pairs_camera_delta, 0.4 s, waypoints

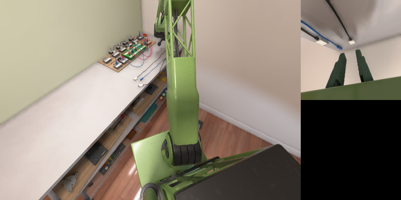R 195 -571 1085, 51 -5 86, -73 -56 39, 26. Base. Head -20 55. Camera 632, 0 -57 -82

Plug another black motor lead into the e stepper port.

position x=+0 y=+16 z=+26 rotation rx=+9.7 ry=+2.7 rz=-10.1 | base forward=+0 left=+0 turn_left=+0.0 | head pan=+0.1 tilt=+0.0
